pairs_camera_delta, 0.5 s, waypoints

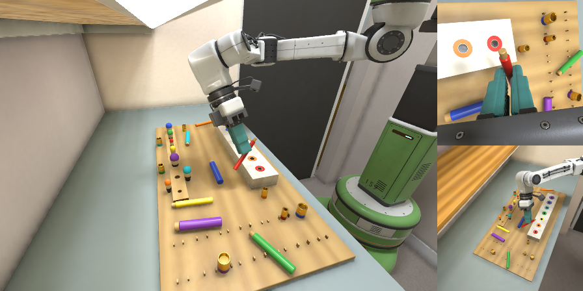R 63 7 497, 39 91 16, 26 5 -96, 10. Camera 1293, 1 -86 -51

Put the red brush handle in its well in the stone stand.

position x=+16 y=-8 z=+2 rotation rx=+9.0 ry=+17.0 rz=-11.3 grip=-10
